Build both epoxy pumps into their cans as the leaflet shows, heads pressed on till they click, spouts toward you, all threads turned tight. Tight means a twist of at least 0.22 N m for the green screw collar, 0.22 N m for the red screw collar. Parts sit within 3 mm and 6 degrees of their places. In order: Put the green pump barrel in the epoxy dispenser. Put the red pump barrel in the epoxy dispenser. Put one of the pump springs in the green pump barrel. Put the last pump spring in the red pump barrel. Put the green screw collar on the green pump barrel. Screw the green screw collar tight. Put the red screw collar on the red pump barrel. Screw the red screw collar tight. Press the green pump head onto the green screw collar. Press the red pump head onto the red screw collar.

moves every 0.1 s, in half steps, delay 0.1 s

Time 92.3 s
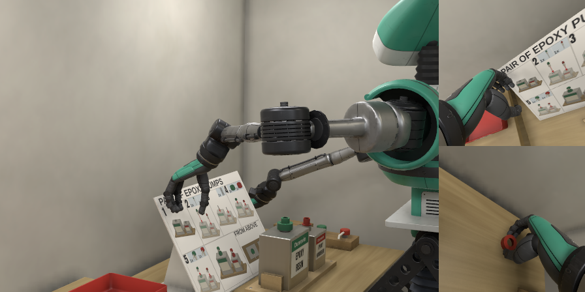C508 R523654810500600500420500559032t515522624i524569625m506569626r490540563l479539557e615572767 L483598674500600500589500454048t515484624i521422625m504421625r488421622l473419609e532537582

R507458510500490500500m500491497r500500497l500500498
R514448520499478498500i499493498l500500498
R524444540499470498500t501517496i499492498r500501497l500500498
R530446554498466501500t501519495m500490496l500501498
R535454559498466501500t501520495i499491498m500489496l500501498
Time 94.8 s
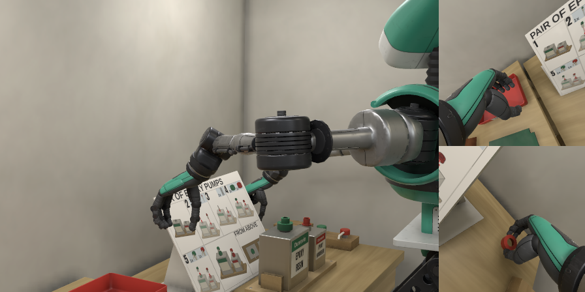C508 R528635789500600500403500525031t515523624i524568625m506569625r490542556l478541551e616565737 L478598636501600500589500454048t515484624i521422625m504421625r488421622l473419609e527537544

hold
hold
hold
hold
hold
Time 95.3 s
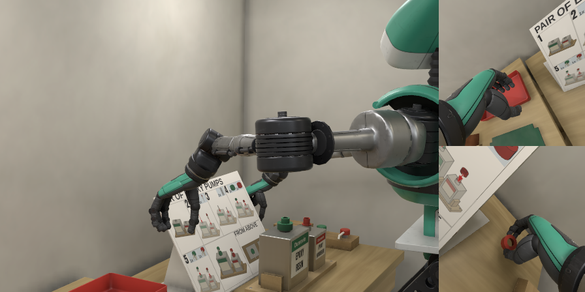C508 R527636786500600500403500525031t515523624i524568625m506569625r490542556l478541551e615565732 L478598633500600500589500454048t515484624i521422625m504421625r488421622l473419609e527537540

hold
R509494496500496500500
R521492499500492500500
R540484496500484500500
R556474487500476500500
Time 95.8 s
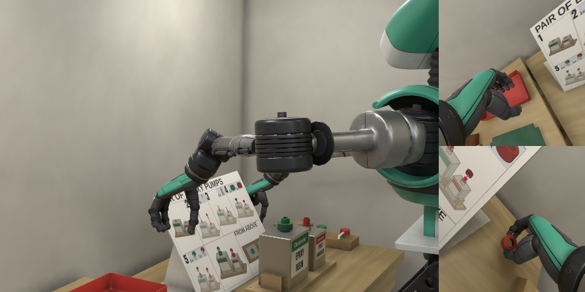C508 R529634785500600500403500523031t515523624i524568625m506569625r490542556l478541551e619565734 L478598632501600500589500454048t515484624i521422625m504421625r488421622l473419609e527537540

R567462477500470500500
R573458467497464499500
R570456457497462499500
R563458447497464499500
R554460436497464499500
